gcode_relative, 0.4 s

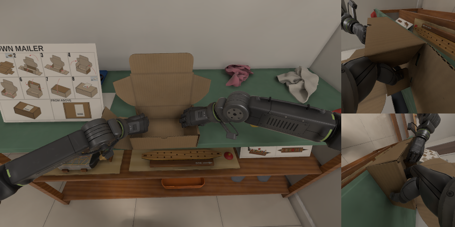R 515 -93 39, 49 5 -87, -4 100 4, 31, tips 13 19 104, 18 64 105, 3 61 105, -11 59 103, -23 61 92. L 531 102 29, 79 7 -61, -6 100 3, 0, tips 13 -33 103, 18 -44 106, 2 -41 104, -10 -40 101, -23 -40 91. Base. Head -2 45. Camera 133 -3 489, 70 -2 -71, -3 -100 0

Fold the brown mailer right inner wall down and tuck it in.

T1 G91 G1 X0.9 Y-5.3 Z-1.1 A-0.1 B0.0 C0.0 S17.7
T1 M100 (thumb) -0.1 4.8 -1.0
T1 M100 (index) -0.3 -6.2 -0.3
T1 M100 (middle) 0.0 -5.0 -0.3
T1 M100 (ring) 0.0 -3.1 0.0
T1 M100 (little) -0.1 -3.7 0.0
